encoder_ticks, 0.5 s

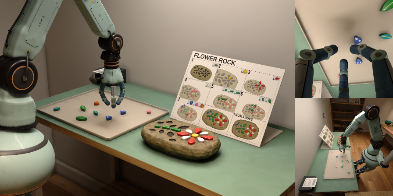R joints 5 18 122 0 31 -55, 383 -37 92, 0 -1 -100, 65 76 -1, 29, tips 0 -22 147, 19 11 147, -20 11 147. Torso joints 260. Base. Camera -817 -1281 753, 70 62 -35, 66 -75 0
2103,2256,3436,2051,2402,1427,29,0,-22,147,19,11,147,-20,11,147,260,0,0,2048

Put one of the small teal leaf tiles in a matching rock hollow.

1936,2312,3417,2011,2364,1685,29,0,-22,147,19,11,147,-20,11,147,260,0,0,2048
